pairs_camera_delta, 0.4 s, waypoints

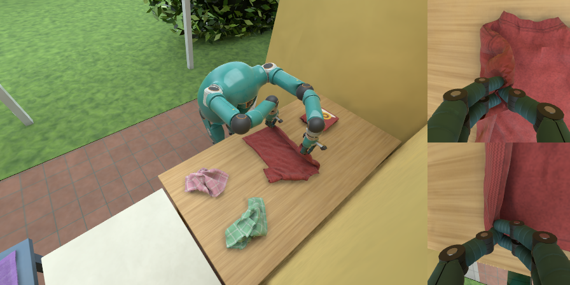R 382 -118 1304, 27 45 85, -77 64 -9, 0, tips 0 -4 145, 12 2 145, -12 5 146. L 509 48 1102, 19 54 82, -79 58 -19, 0, tips 0 8 145, 12 -2 146, -12 -2 147. Base. Camera 1763, 2 -65 -76

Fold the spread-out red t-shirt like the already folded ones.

R: position x=-8 y=+10 z=+2 rotation rx=+2.0 ry=+2.0 rz=-1.7 thumb thumb_x=+0 thumb_y=+29 thumb_z=-20 index index_x=+0 index_y=-20 index_z=-12 middle middle_x=+0 middle_y=-25 middle_z=-14 | L: position x=-22 y=+27 z=+9 rotation rx=+1.6 ry=+1.6 rz=-1.4 thumb thumb_x=+0 thumb_y=-30 thumb_z=-20 index index_x=+0 index_y=+24 index_z=-15 middle middle_x=+0 middle_y=+26 middle_z=-16
